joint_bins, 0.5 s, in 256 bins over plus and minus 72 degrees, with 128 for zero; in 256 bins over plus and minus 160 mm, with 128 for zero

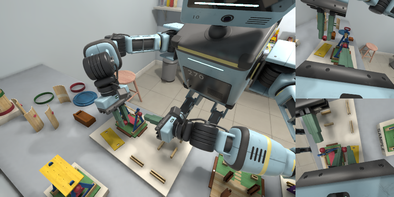R joints 126 25 -83 76 -74 85 -46, 593 -73 936, -5 35 -94, 99 15 0, 15. L joints 104 40 -81 108 -61 22 -45, 513 -30 928, 13 -96 -25, -99 -13 -1, 0. Torso joints 328. Base. Camera 784 217 1326, -57 -52 -64, -69 72 2

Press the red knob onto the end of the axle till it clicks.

136 151 130 146 137 136 128 18 129 126 128 126 127 128 129 1 126 128 128 128
